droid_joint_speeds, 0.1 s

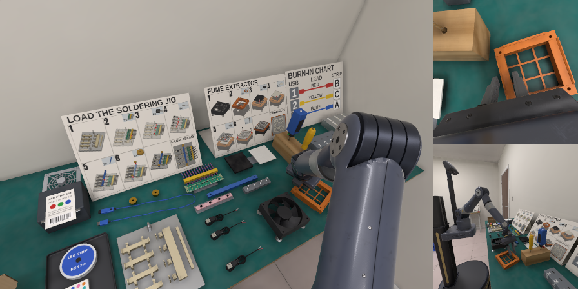R joints 43 62 74 -40 23 64, 474 -457 28, 14 -47 -87, -96 -30 0, 30. Torso joints 530. Base. Camera 189 133 701, 62 -39 -69, -46 -88 8

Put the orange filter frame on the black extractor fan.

[-0.01, 0.03, -0.02, -0.02, -0.01, 0.03, 0.72, 0.000, 0.000, 0.000, 0.00]
